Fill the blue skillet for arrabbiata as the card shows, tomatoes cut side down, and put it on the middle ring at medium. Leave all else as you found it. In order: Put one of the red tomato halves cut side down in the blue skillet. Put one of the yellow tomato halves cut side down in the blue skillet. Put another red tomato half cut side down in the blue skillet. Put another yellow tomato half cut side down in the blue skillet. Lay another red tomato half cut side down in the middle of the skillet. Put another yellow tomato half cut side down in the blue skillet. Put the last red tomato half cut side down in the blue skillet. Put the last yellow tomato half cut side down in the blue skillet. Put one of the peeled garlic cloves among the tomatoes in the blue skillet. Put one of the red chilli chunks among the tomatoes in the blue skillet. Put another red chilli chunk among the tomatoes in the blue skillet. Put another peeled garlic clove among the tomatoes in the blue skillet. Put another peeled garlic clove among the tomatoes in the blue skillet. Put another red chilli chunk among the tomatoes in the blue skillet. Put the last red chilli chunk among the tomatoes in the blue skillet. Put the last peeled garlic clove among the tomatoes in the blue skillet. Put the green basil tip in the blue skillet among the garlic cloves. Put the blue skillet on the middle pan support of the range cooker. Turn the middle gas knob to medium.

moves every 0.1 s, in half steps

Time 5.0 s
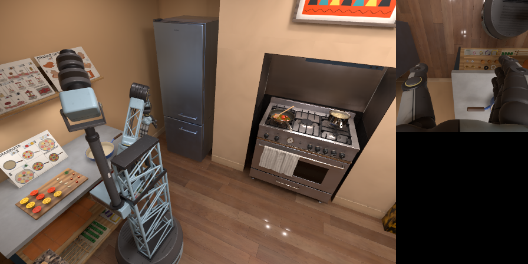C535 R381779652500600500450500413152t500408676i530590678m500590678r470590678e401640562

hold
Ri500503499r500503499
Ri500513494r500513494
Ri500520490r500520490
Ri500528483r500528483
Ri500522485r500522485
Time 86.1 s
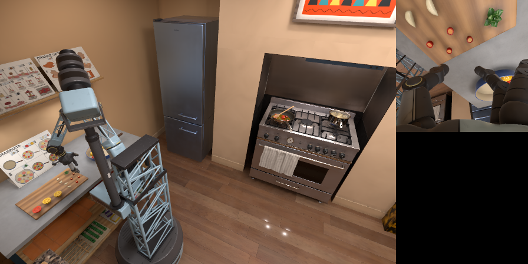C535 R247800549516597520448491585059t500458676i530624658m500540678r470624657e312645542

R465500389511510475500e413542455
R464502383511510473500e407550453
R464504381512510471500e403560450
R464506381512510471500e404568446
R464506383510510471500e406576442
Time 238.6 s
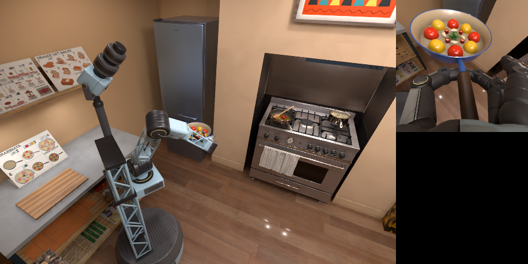C535 R511751572490550586597487519000t500488658i530595676m500506661r470595676e447640464

Re509514473 B500500448
Re509514473 B500500452
Re507514473 B500500456
Re507514473 B500500460
Re505514472 B500500464
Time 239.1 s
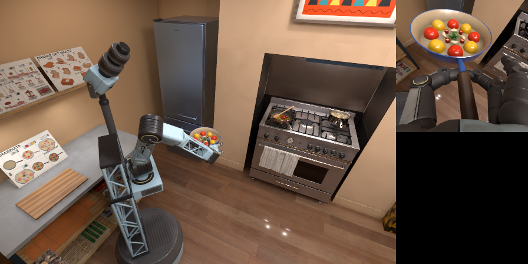C535 R522751550505551586599487502000t500488658i530595676m500506661r470595676e441640454

Re506514470 B500500468
R500494500e508512471 B500500473
Re504514470 B500500477
Re504514470 B500500482
R498496502e504512470 B500500486
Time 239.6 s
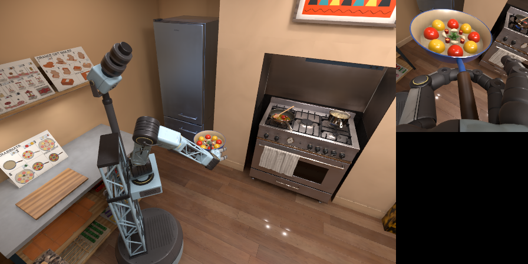C535 R526751538512551585599487494000t500488658i530595676m500506661r470595676e437640449

Re502514470 B500500491
Re502514470
Re504514468
Re502516468
Re502516468
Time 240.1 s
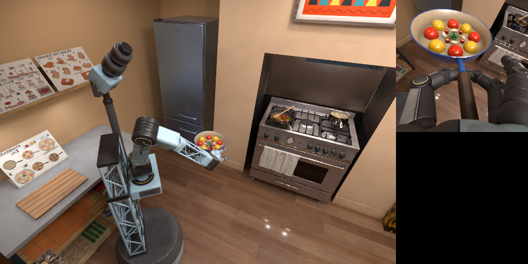C535 R527751537513551585599487493000t500488658i530595676m500506661r470595676e436640448

R498494498514498500500e504512468
Re502514468
R500496498512500501500e502512468
Re500514468
Re500514468
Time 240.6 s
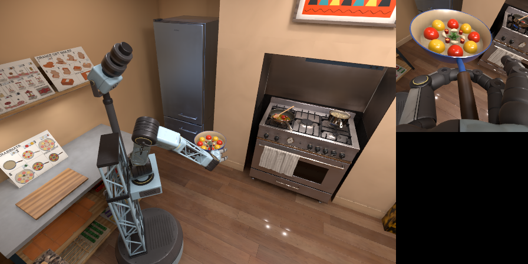C535 R527751537513550585599486493000t500488658i530595676m500505661r470595676e436640448

R498494500e504512468
Re502514468
R498494498512500501500
hold
B502500498
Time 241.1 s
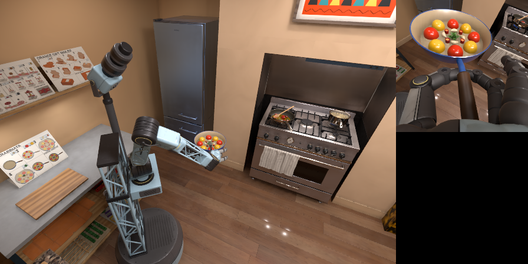C535 R527751537513550585599486493000t500488658i530595676m500505661r470595676e436640448

B512500488
B528499473
R506498497 B543498459
R507498495 B549498454
B547498457
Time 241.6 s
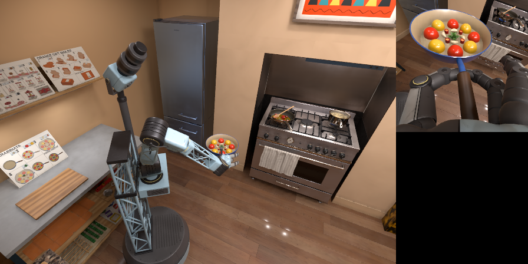C535 R549752523523550583597486481000t500488658i530595676m500505661r470595676e446640447

R496492498512500501500 B537499465
B521500480
R494494501512500501500 B508500494
B506500500
Rt500517489 B512500502
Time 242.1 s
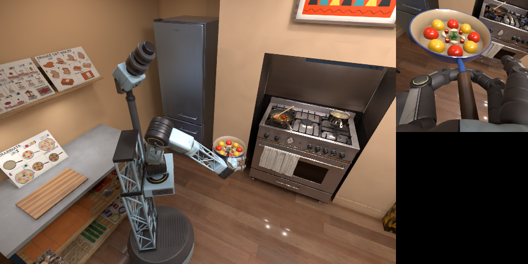C535 R557751518527551582596487476000t500488658i530595676m500505661r470595676e453639446

B520500502
B526500503
B532500504
B538500505
B544500506
